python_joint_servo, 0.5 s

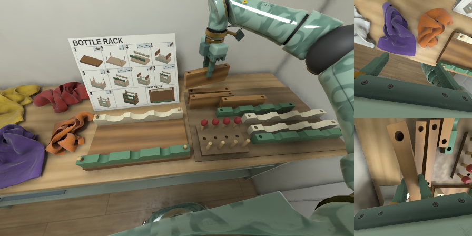R joints 110 34 -88 74 -127 120 82, 608 -230 163, 1 0 -100, -99 -14 -1, 26. L joints 148 72 -113 94 160 -142 77, 450 458 269, 0 0 -100, 0 -100 0, 110. Torso joints 238. Base. Camera 183 -14 444, 59 -12 -80, -20 -98 0
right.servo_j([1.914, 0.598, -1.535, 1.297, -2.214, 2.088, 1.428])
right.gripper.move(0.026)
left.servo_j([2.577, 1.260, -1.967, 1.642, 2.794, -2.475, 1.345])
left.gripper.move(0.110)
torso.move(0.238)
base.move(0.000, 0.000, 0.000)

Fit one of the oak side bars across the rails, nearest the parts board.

right.servo_j([1.925, 0.633, -1.530, 1.568, -2.169, 2.082, 1.295])
right.gripper.move(0.000)
left.servo_j([2.573, 1.262, -1.966, 1.643, 2.789, -2.471, 1.342])
torso.move(0.239)
